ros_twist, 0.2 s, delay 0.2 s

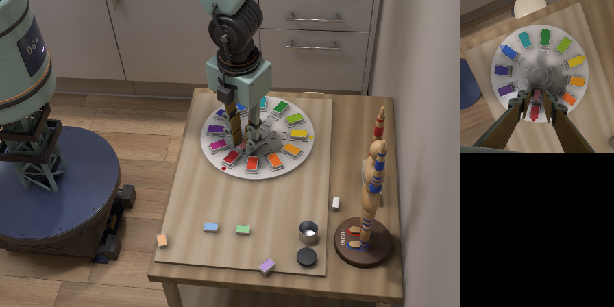R 728 -233 47, 0 0 -100, 87 -50 0, 33. Camera 903 -1215 1129, -14 65 -75, 99 14 -6

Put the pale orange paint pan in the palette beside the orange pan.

twist: {linear: {x: 0.002, y: -0.005, z: 0.079}, angular: {x: 0.00, y: 0.00, z: -0.04}}
gripper: {position: 0.033}
